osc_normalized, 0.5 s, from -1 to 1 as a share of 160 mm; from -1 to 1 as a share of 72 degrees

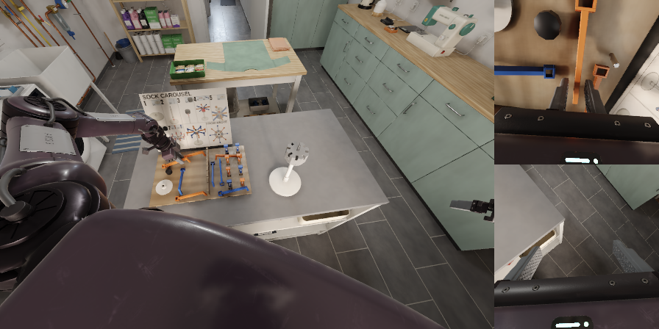R 431 -465 1224, 51 -23 -83, -12 -97 20, 110. L 442 522 906, 14 -20 -97, 81 58 0, 24. Base. Head 22 57. Camera 120 27 1610, 50 20 -84, 37 -93 0

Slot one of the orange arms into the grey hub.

[-0.002, -0.001, 0.001, 0.000, 0.000, 0.000, -1.00, -0.002, 0.001, -0.011, 0.000, 0.000, 0.000, 1.00, 0.000, 0.000, 0.000, 0.000, 0.000]
